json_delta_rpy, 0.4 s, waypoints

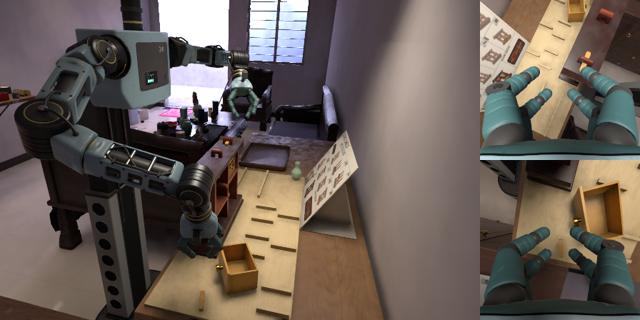R 414 -372 145, -7 31 -95, 97 25 1, 26, tips 19 -21 131, 19 21 131, -19 21 131, -19 -21 131. L 395 130 367, 22 -52 -82, -92 -40 0, 55, tips 19 36 131, 19 -35 131, -19 -20 131, -19 19 131. Base. Camera 628 -921 628, -20 90 -39, 97 23 3

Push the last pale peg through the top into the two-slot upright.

{"right": {"position": {"x": 5.2, "y": -10.6, "z": -60.6}, "rotation": {"roll": -4.2, "pitch": -0.5, "yaw": 2.0}, "index": {"index_x": 0.0, "index_y": 0.4, "index_z": -0.1}, "middle": {"middle_x": 0.0, "middle_y": -0.4, "middle_z": -0.8}, "ring": {"ring_x": 0.0, "ring_y": -0.1, "ring_z": -0.1}}, "left": {"position": {"x": -0.2, "y": 0.3, "z": 0.0}, "rotation": {"roll": 0.0, "pitch": -0.4, "yaw": 0.4}, "thumb": {"thumb_x": 0.0, "thumb_y": 0.2, "thumb_z": 0.0}, "index": {"index_x": 0.0, "index_y": 0.4, "index_z": 0.0}, "middle": {"middle_x": 0.0, "middle_y": 0.6, "middle_z": -0.1}, "ring": {"ring_x": 0.0, "ring_y": 0.1, "ring_z": -0.1}}, "base": {"forward": -0.3, "left": 0.6, "turn_left": 0.0}}
